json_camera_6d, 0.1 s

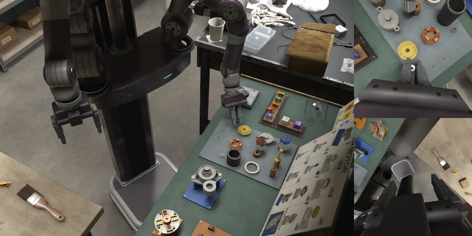R -279 43 1022, 3 68 73, -93 29 -23, 94. L 249 14 1466, 17 94 31, -96 23 -16, 15. Base. Camera 1119, -4 -68 -73
{"right": {"position": [-0.279, 0.043, 1.022], "rotation": [0.370, 0.670, -0.643, -0.929, 0.290, -0.231], "gripper": 0.094}, "left": {"position": [0.249, 0.014, 1.466], "rotation": [0.221, 0.267, -0.938, -0.960, 0.229, -0.161], "gripper": 0.015}, "base": [0.000, 0.000, 0.000]}

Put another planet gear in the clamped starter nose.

{"right": {"position": [-0.279, 0.043, 1.021], "rotation": [0.370, 0.670, -0.643, -0.928, 0.292, -0.230], "gripper": 0.094}, "left": {"position": [0.230, 0.026, 1.429], "rotation": [0.094, 0.289, -0.953, -0.991, 0.123, -0.061], "gripper": 0.010}, "base": [0.000, 0.000, 0.000]}
